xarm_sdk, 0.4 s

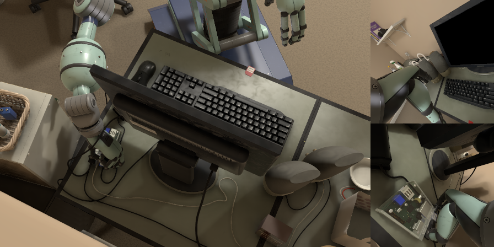R 602 -621 15, 25 -47 -85, 66 72 -21, 9, tips 16 30 106, 18 64 108, 7 45 63, -10 42 56. L 504 -93 331, 0 0 -100, -100 0 0, 96, tips 15 12 123, 21 -106 124, 4 -106 125, -13 -107 122. Camera 1006 -490 1240, -34 10 -94, 33 94 -2
right.set_servo_cartesian([601.9, -620.8, 15.0, -166.3, 29.3, 144.5])
right.set_gripper_position(80)
right.move_thumb(16.4, 30.1, 105.7)
right.move_index(17.6, 63.7, 108.0)
right.move_middle(6.7, 44.5, 62.9)
right.move_ring(-10.3, 42.3, 56.2)
left.set_servo_cartesian([503.6, -92.5, 330.8, -179.8, 0.1, -89.9])
left.set_gripper_position(850)
left.move_thumb(15.1, 12.0, 123.1)
left.move_index(21.1, -105.7, 124.2)
left.move_middle(4.0, -106.2, 125.3)
left.move_ring(-12.5, -106.9, 121.6)

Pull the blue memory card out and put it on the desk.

right.set_servo_cartesian([605.5, -622.1, 13.1, -167.6, 44.4, 144.4])
right.set_gripper_position(0)
right.move_thumb(18.2, 35.1, 103.4)
right.move_index(19.1, 57.4, 105.4)
right.move_middle(6.7, 44.7, 62.8)
right.move_ring(-10.2, 42.5, 56.0)
left.set_servo_cartesian([505.1, -93.0, 329.8, -179.9, 0.1, -89.9])
